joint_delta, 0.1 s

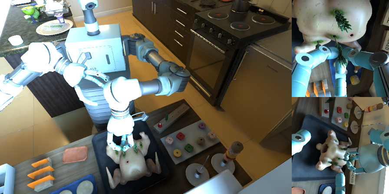R joints 91 29 -53 129 -120 89 -116, 397 41 281, 28 74 -62, 89 3 45, 100, tips 0 -58 147, 50 29 147, -50 29 147. L joints 92 25 -71 92 -142 120 68, 583 93 153, 29 -11 -95, 70 71 13, 8, tips 0 12 146, 10 -6 146, -11 -6 146. Torso joints 289. Base. Camera 883 160 739, -67 7 -74, 15 99 -4

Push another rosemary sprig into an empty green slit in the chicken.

R500500500500500500500501t500499500i500500500m500500500 L488502499505495492506492t500492497i489506494m509506495 B500500500
